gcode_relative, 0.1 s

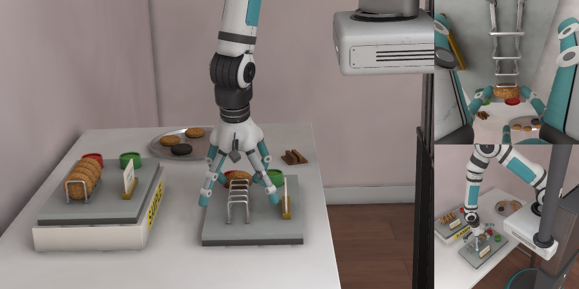R 372 223 68, 1 -21 -98, 62 -76 17, 158, tips 0 -119 127, 110 -36 131, 21 28 148, -69 94 130, -33 -10 147. Base. Camera 234 1607 617, 12 -94 -32, -99 -11 -6

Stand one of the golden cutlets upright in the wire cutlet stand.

G91 G1 X-0.1 Y2.7 Z-2.5 A-1.1 B-0.3 C0.0 S158.1
